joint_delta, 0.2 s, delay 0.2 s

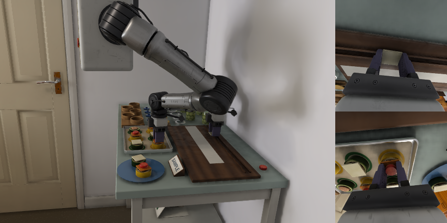R joints 58 17 -119 121 -137 78 -64, 216 -29 46, 0 0 -100, 2 -100 0, 26. L joints 67 12 -108 72 -106 62 -120, 517 30 33, 0 0 -100, -13 -99 0, 42. Torso joints 599. Base. Camera -38 -1059 495, 26 92 -29, 96 -26 4

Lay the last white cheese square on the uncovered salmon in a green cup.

R500500500500500500500513 L500500500500500500500497
